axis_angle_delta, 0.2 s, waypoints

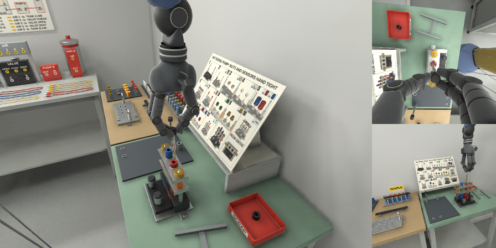R 582 -321 1129, -4 2 -100, -94 35 5, 9, tips 0 -17 176, 15 15 178, -15 15 178. Camera 285 -696 1435, 57 63 -53, 73 -68 -2

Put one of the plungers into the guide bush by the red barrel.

position: -0.2 0.0 -0.9; rotation: 0.98 -0.21 0.01 1.6; gripper: 0.0; thumb: 0.0 0.9 -0.4; index: 0.0 -0.8 -0.3; middle: 0.0 -0.6 -0.3
